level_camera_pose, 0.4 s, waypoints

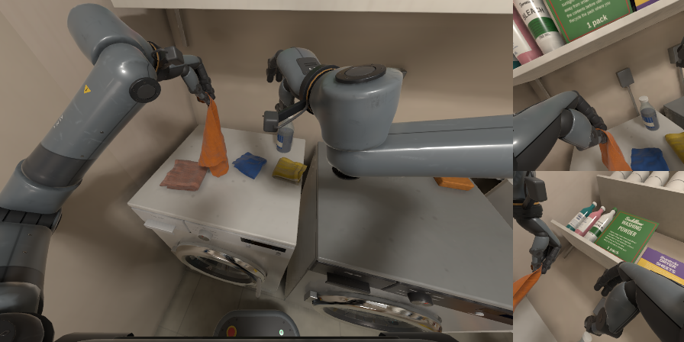R 46 148 386, -17 70 69, -15 -71 68, 47, tips 17 15 123, 26 78 124, 6 79 124, -15 79 121. L -129 189 461, 32 91 27, -15 33 -93, 0, tips 16 -37 125, 24 -52 125, 6 -51 125, -13 -47 121. Base. Head 0 46. Camera 1365, 0 72 70, 100 0 0
R511537346483570569485429568047t500500500i500500500m500500500r500500500 L468547365532591527485533407000t500500500i500500500m500500500r500500500 B500500500 E500500

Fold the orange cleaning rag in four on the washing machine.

R511537347483570569485429568047i500499500r500499500 L465547370532591526485532406000t504469486i498519491m500509495r499499500
